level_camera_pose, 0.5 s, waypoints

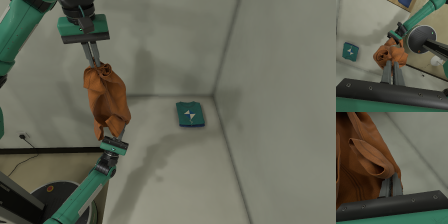R -175 664 532, 34 -65 68, 93 34 -14, 5. L -199 315 481, 1 100 2, -96 1 -27, 5. Base. Camera 1018, 3 73 68, 100 -4 0
R456666383534435568593534486005 L450579370501600502404501473005 B500500500

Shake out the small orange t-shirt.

R456666383535435568593535485006 L450579370501600502404501474004
